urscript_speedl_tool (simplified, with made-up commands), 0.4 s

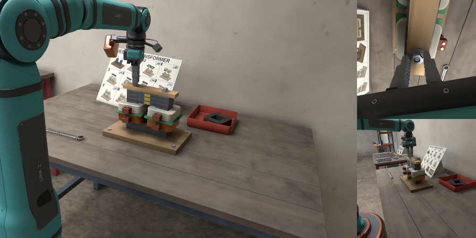R -143 292 1040, 0 100 1, -3 1 -100, 24. Camera 520, 3 39 92, 100 -8 0

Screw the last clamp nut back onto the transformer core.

speedl(in_tool([0.001, 0.001, 0.000, 0.01, 0.00, -0.67]), a=5)
rq_move(226)
